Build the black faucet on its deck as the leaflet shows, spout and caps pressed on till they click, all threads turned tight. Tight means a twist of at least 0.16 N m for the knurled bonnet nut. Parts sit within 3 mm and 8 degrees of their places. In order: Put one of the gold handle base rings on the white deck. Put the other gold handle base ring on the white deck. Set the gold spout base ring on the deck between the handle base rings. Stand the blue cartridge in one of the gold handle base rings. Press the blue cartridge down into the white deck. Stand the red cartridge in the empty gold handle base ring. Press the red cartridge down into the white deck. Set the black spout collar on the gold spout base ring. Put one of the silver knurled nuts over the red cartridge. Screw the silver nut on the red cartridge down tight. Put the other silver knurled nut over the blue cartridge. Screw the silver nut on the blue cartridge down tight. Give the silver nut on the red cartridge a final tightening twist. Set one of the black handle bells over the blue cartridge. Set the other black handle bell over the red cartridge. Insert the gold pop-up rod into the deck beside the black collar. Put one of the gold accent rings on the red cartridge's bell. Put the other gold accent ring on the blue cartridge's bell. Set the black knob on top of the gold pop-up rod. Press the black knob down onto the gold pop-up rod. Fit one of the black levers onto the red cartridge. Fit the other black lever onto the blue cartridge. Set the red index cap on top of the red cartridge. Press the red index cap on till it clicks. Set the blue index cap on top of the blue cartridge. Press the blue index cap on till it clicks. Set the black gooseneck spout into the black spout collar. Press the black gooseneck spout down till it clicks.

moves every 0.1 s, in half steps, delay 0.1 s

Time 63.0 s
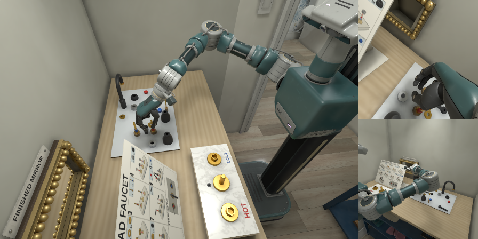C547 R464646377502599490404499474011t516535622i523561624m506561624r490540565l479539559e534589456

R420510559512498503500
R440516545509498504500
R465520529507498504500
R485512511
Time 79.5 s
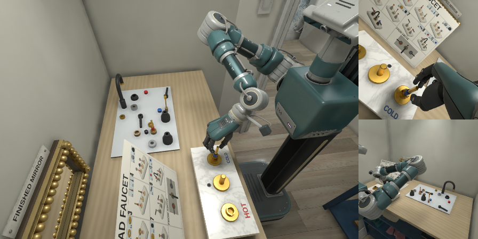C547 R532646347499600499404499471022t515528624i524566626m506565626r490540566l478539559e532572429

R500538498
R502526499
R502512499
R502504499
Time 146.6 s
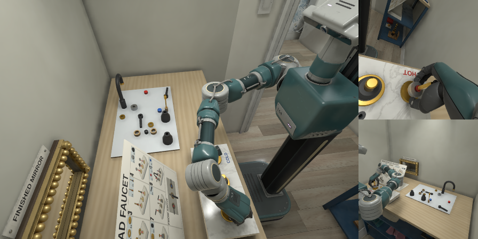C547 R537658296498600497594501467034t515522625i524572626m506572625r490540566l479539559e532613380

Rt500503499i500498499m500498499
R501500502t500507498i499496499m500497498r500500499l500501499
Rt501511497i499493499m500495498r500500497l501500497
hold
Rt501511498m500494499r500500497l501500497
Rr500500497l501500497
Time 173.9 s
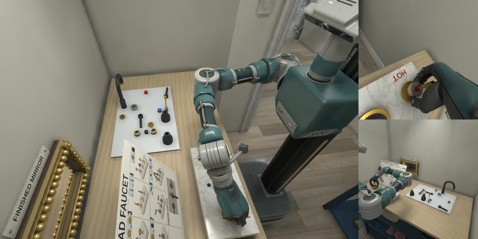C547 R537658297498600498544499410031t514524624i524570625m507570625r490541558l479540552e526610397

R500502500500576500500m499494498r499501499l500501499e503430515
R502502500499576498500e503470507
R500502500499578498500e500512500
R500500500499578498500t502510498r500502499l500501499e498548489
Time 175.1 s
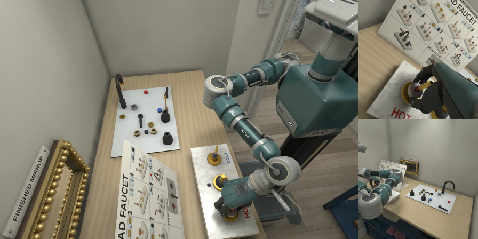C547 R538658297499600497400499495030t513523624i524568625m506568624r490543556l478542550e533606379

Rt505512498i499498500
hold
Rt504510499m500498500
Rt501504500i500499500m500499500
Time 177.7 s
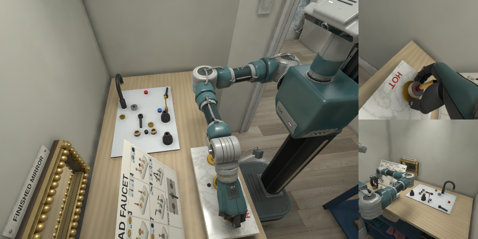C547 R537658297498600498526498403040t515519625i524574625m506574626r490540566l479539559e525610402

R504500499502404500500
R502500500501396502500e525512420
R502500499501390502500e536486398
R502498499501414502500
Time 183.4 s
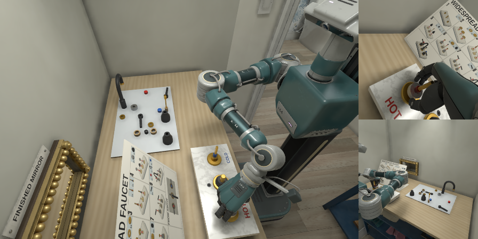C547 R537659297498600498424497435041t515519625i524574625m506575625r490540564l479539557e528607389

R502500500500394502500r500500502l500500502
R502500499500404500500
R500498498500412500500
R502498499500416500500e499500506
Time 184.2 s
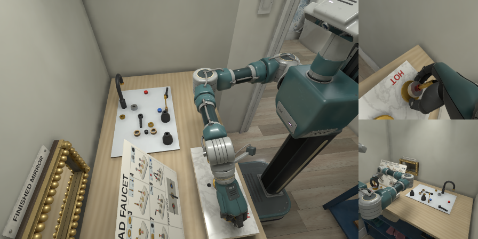C547 R537659297498600497542498409041t515519625i524574625m506575625r490540566l478539559e525612401

R504500499501394502500e527498412
R502498500501390502500
R502496499500422502500
R504498501500464500500
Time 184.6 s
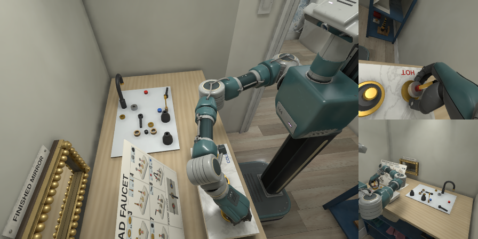C547 R537659297499600497592500460041t515519625i524574625m506575625r490540566l478539559e530614385

hold
hold
hold
hold
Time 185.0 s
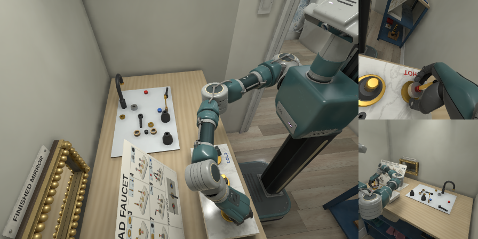C547 R537658297499600497594500467041t515519625i524574625m506575625r490540566l478539559e533615380

Rt500506500i500497501m500495500
Ri500496501
Rt500506500i500496500m500495500
Rt500505500i500494500m500495500
Rt501503499i500497499m500499499
Rt501507498i500496499m500497499r500500499l501500499
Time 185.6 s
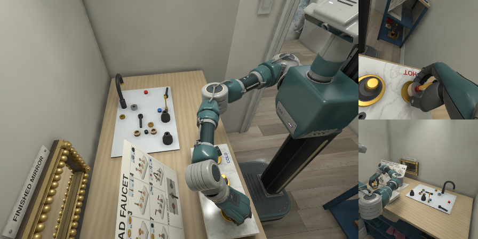C547 R538658297499600497594500467032t515524625i524570626m506570625r490540566l478539559e533614380

Rt501511497i499495498m500496498r500500497l501500497
Rt501512497i499494499m500494498
Rr500500497l501500497
Ri499493499r500500497l501501498
R502500500500516500500l501501498e492494517
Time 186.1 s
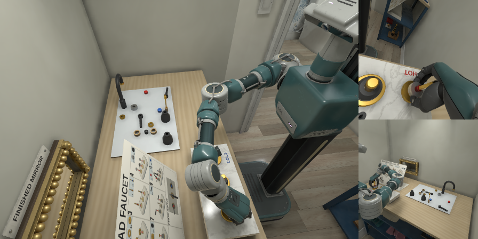C547 R537659297499600497594500467030t515525624i524570626m506570625r490540563l479539556e532614380

R502500500500558500500r500500497l500500498
R501500502500594500500
R501500502499606498500r500500497l500500498e467480589
R500500500497600497500
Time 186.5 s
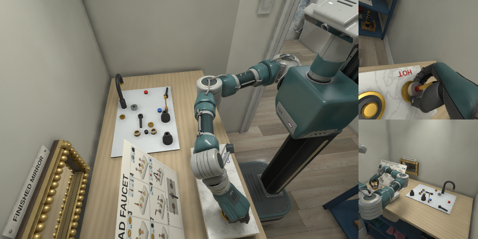C547 R537659297498600498571500429030t515525624i524570626m506569625r490540560l479539554e528613390

R500500500496590499500e487440556
R502502500498582500500r500501498l500501499
R502502500500576498500e501440513
R500502500499576498500e500474508
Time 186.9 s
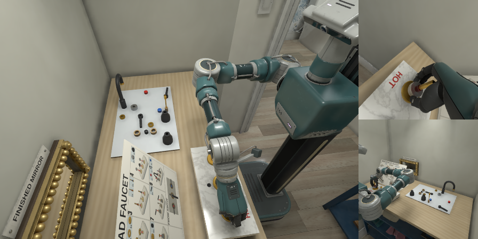C547 R538658297498600498517498401030t515525624i524570626m506569625r490541557l479540552e525602401

R500502500498576500500r499501499l500501499e498518500
R500500498498580500500e499554485
R500500498499592498500e503558468
R499500498499606498500r500502499
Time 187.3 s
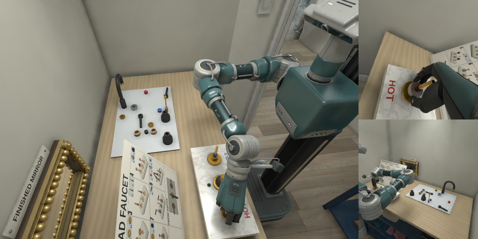C547 R538659297499600497464497407030t515525624i524569626m506569625r490542556l478541551e525603401

R499500498498616500500
R499498498498618500500
R498498500498616500500
R498498500500612498500
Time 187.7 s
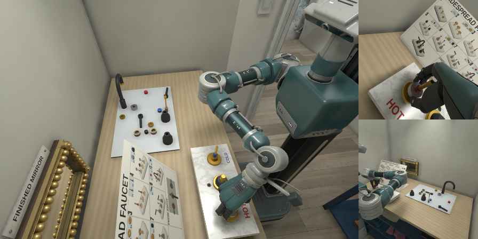C547 R538659297499600497408498460030t514523624i524568626m506568625r490543556l478542551e529608387

R500498500500576500500i499496499m500498500
R500498500502534500500
hold
hold
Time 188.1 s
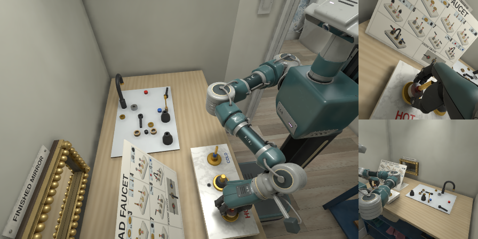C547 R538659296498600497400498503030t513523624i524568625m506568625r490543555l478542551e535611375

Rt503511498i499497499m500497499e498468501
Rt501504500i500499500m500499500e500470502
R500500502t500499500i500501500m500501500
Rt500499500m500502500
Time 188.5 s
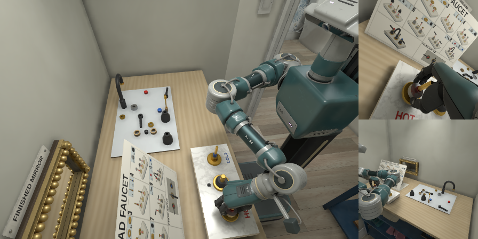C547 R538659296498600497400498503031t513522624i524568626m506568625r490543555l478542551e536608374

Rt500499500i500502500m500503500
Rt500499500i500503500m500503500
Rt500498500i500504500m500504500
Rt500498499
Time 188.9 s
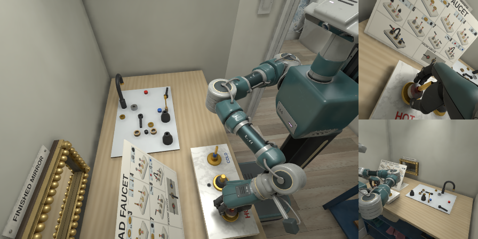C547 R537659297498600498400498503037t513519625i524571625m506572625r490543555l478542551e536607375

hold
Rt501500500i500502500r500499502l500499501
R502498500500496500500t502501500r500498506l500498505
R502500500500460500500r500498504l500499504
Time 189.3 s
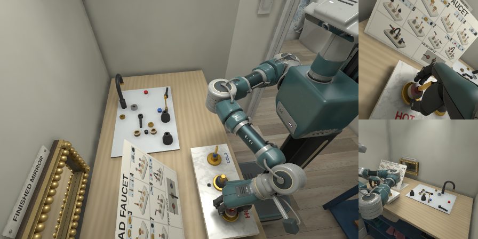C547 R537659297498600498400498503041t513518624i524574625m506574625r490543557l478541551e536607374

R500500502500416502500r500497504l501499506
R501500504501390502500r500498504
R503498505501386502500l501499504e459520595
R504498501501386502500l500500502
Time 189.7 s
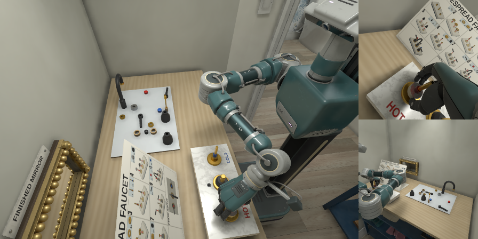C547 R537659297498600498415497448040t515519624i524574626m506574625r490539563l479539558e530606385

R502500500501388502500r500500502
R502500500500398502500e484500558
R502500500500410500500r500501501
R502498500500418500500r500501501
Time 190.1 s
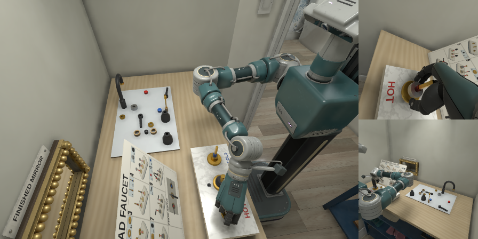C547 R537659297498600498472497404040t515519624i524574626m506574625r490539565l478539559e525609400

R500498500500420500500
R500498498500420500500e500498490
R502500499500418502500
R502496499500412502500
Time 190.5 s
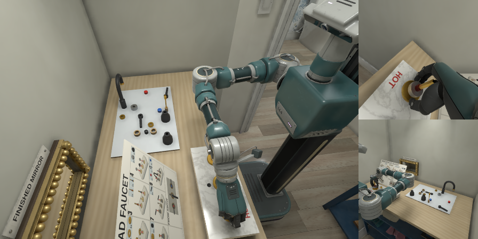C547 R537659297498600498527498404040t515519624i524574626m506574625r490540566l478539559e525610402

R504500501501404502500
R502500500501396502500e526506416
R502500499501390502500
R502496499501418502500e535486420
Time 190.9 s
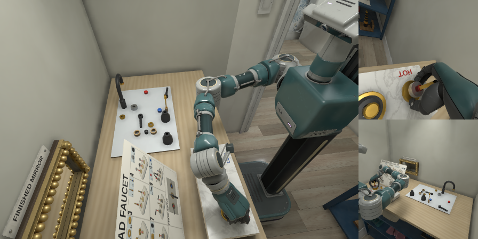C547 R537659297499600498582500443040t515519624i524574626m506574625r490540566l478539559e528615391

R504498499500460500500
hold
hold
hold
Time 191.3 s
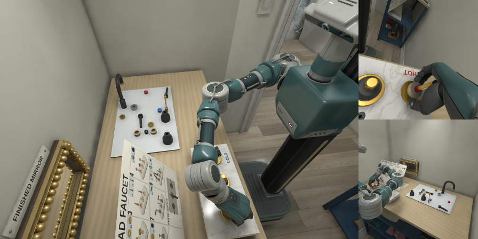C547 R537659297499600497594500467040t515519624i524574626m506574625r490540566l478539559e533613380

hold
Rt500503501i500496500m500496500
Rt500504501i500495500m500495500
Rt500504500i500495500m500495500
Rt500505500i500494500m500498500
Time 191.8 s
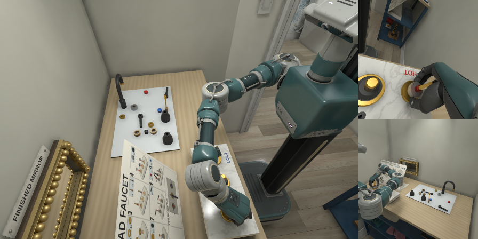C547 R537659296499600497594500467034t515522625i524571626m506571626r490540566l478539559e532613380

Rt500505500i500499500m501500500
Rt501505499i499497499m500497499
Rt501513497i499493498m500493498r500500497l501500498
Rt501514496i499492498m500491497
Ri499491498m500491497r500500497l501500497
Rt501514497i499491498r500500497
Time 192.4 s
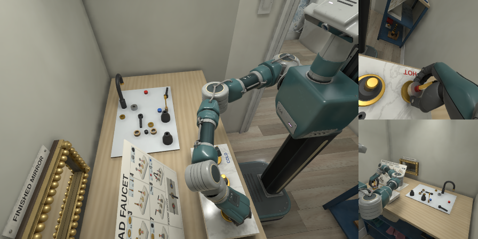C547 R537659296499600497594500467030t515525624i524570625m506570625r490540563l479539558e532613380

R501500502500512500500r500500497l501500498
R501500502500554500500i499491498r500500497l500500498
R500500502500592500500t501516496m500491497r500500497l500500498e463492586
R501500502498606500500t502518495i498490498l500500498
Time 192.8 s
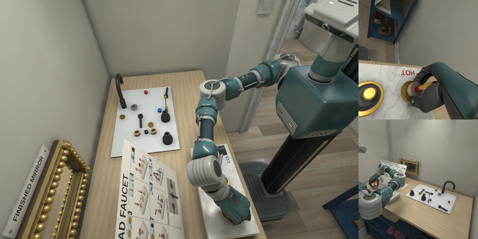C547 R537659296498600498584500446029t514524624i525569625m506569625r490540560l479539555e531614384

R501502502496602499500t503520495i498489498m499490497r500501498l500501498
R501502502497592497500r500501498l500501498e485442554
R501502502499582498500i498489497
R500502500498576500500t503519495r499501499l500501499e500444516
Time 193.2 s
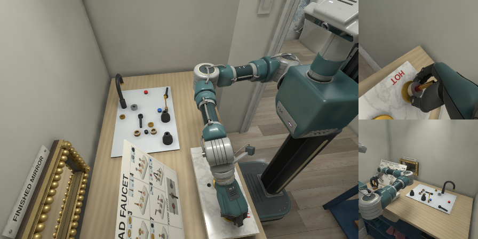C547 R537658297499600498531498405029t514525624i525569626m506569625r491541557l479540552e525606400

R502502500498576500500e500484508
R500502500498578500500e498528500
R499502498498582500500t506519495m500489496r500502499l500501499e499556485
R499500498499594498500
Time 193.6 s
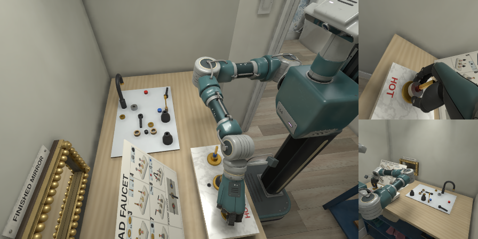C547 R538659297498600497479497402028t513525624i525569625m505569625r490541557l478541552e525601402

R500500498499608498500
R500500498498616500500i497488497m500491497
R500498498498618500500
R503498495499616498500t510520495m500495499e540526400
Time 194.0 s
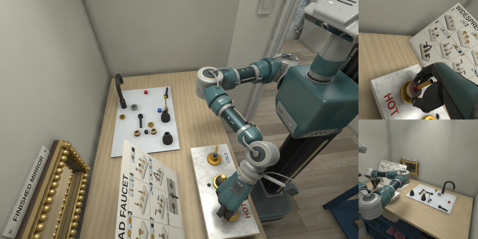C547 R537659297499600497418497443026t509526624i524568625m506565624r490543556l478542551e527606392

R506498493499610498500
R506498491500576500500t516519495m501500500
R507498489500534500500t520518495
Rt513518495i499490497m500494498
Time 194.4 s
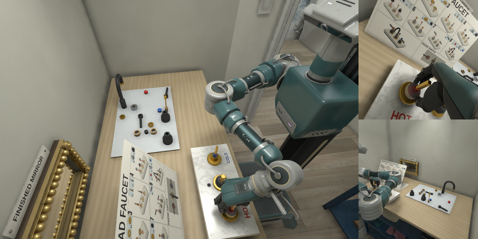C547 R537659298498600498400498502019t503530622i523565625m506562624r490543556l478542551e534611376

Rt513518496
Rt513517496
Rt514511499i499494499m500499500r500499502l500499501
Rt513498501i500503500m500508501r500497504l501499502
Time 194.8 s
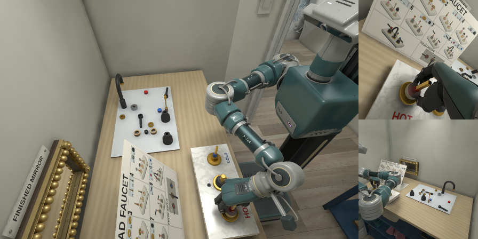C547 R537659298498600498400498504016t502531622i523565625m506560623r490543556l478542551e535611375

Rt513489503i500509501m500514502r500498508l501498507
Rt513488502i501510500m500514501r500499505l501498505
Rt513491501i500509500r500500503l500499503
Rt507495500i500503500r500500502l500500502
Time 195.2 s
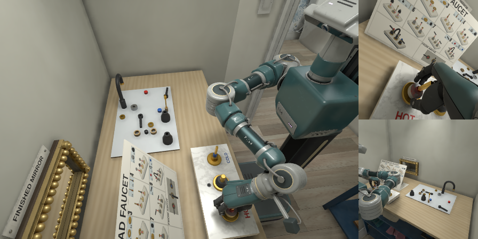C547 R537659296498600497400498503040t513519624i524574625m506574625r490540563l479540557e535611374

Rt501499500l500500502
R503498503t498501500r500500502
R501486502r500500502l500500501
R501472502t499501500l500500501
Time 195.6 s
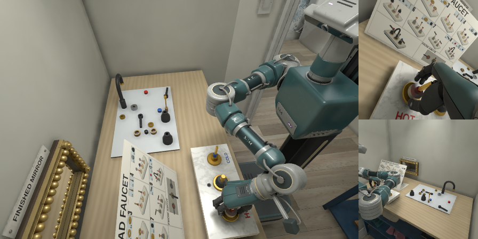C547 R537659296498600497400499503044t516517624i523576626m506576625r490540565l478539558e535611374

R502458500e501430502
R502450500e506408499
R501434502e509406504
R501426502e513416507
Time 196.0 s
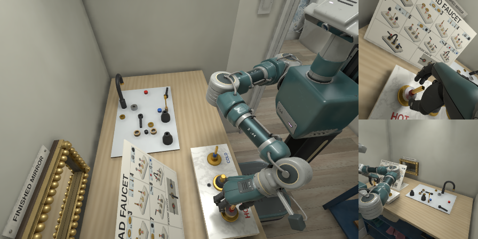C547 R537650297498600497400498503043t515518624i523575626m506576625r490540566l478539559e536599375

R493430511500502500500e514418510
R487448522500506500500e506442518
R468472548500512500500
R450488572500516500500
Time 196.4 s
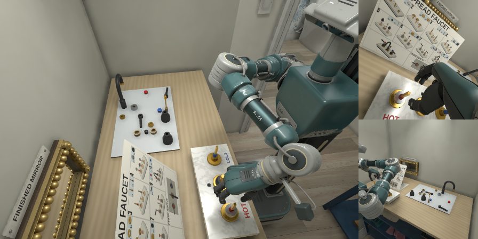C547 R536637299498600497400498506043t515518624i523575626m506576625r490540566l478539559e538584377

R436500590500520500500
R432506595500522498500
R432510597500522498500
R432514595502522500500e480488584
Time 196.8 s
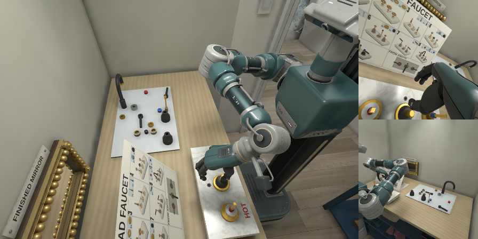C547 R522637317499600497402499520043t515518624i523575626m506576625r490540566l478539559e531584392

R432516595502522500500e491472580
R432514595502522500500
R432514595500522500500
R433516593500522500500
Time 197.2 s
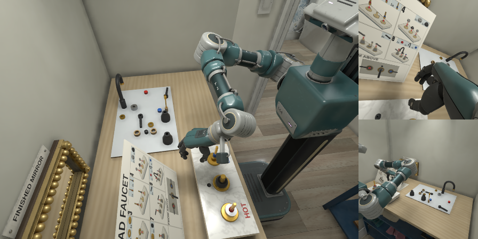C547 R508640337498600498406499535043t515518624i523575626m506576625r490540566l478539559e528581409

R433518593500522500500e495512575
R433516593500522500500e500510572
R433514593502522500500e501512566
R433516593502522500500e502516562
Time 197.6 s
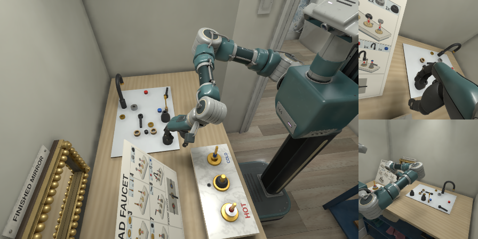C547 R494644357499600497413500549043t515518624i523575626m506576625r490540566l478539559e527584425

R431518593500522500500e505516559
R431516593500522500500e506516553
R433516593500522500500e507518549
R433516591500522500500e506518543
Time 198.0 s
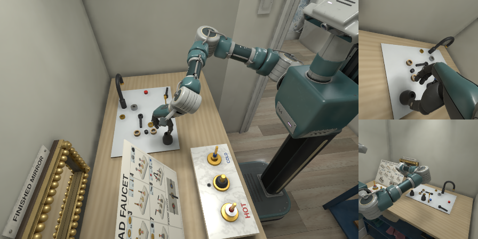C547 R479648376499600498422500562043t515518624i523575626m506576625r490540566l478539559e528587437

R433516593500522500500e506518536
R433514593502522500500e505518530
R433514593502522500500
R433516591500522500500
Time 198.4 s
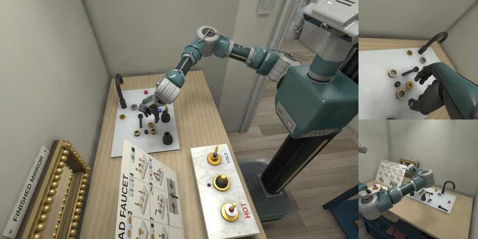C547 R465651396499600498432501573043t515518624i523575626m506576625r490540566l478539559e529590445

R431516591500522502500
R431518591500520502500
R433520593502522500500
R433520591502522500500
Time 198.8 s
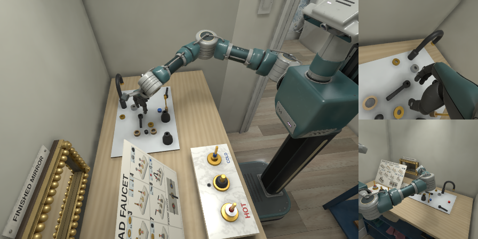C547 R451655415499600498444501583043t515518624i523575626m506576625r490540566l478539559e529595448

R437524586500522500500
R440528580500520502500
R455532561501516502500
R472530539501510502500
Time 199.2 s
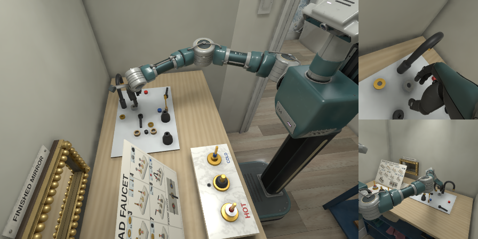C547 R438661434500600498457502590043t515518624i523576626m506576625r490540566l478539559e527602444

R488518516
R497504503500502502500
R503498497
hold
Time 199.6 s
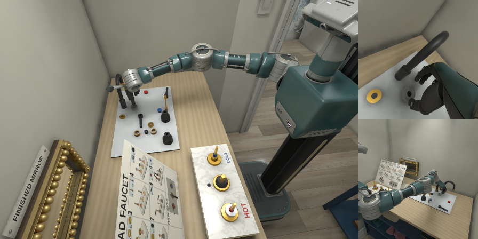C547 R435664437499600498460501592043t515518624i523575626m506576625r490540566l478539559e525606440

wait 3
R503496497
hold
R503496497
hold
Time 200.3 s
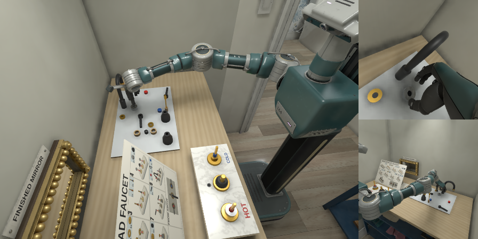C547 R435664437499600498460501592043t515518624i523575626m506576625r490540566l478539559e525606440

hold
R507512496502500499500
R508526494504500499500
R508536494
R505534495e495514488
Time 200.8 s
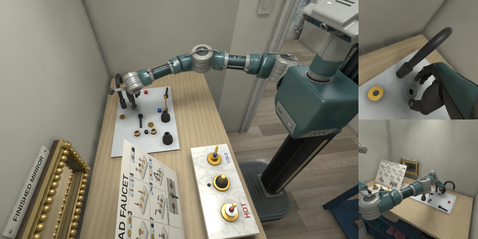C547 R435668436499600500460500592043t515518624i523575626m506576625r490540566l478539559e525607439

R505528497
R504518499
R504510499
hold
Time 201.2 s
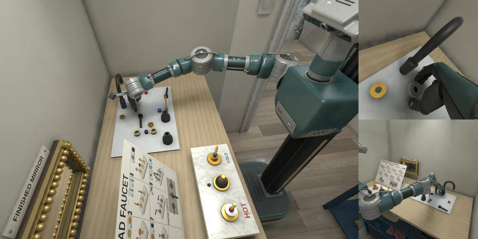C547 R436673436499600500460500592043t515518624i523575626m506576625r490540566l478539559e525609438

hold
Rt500503500i500497500m500498501
Rt500505500i500495500m500496501
Ri500495500m500496500
Rt500504500i500495500m500494500
Rt499504500i500494500m500494500
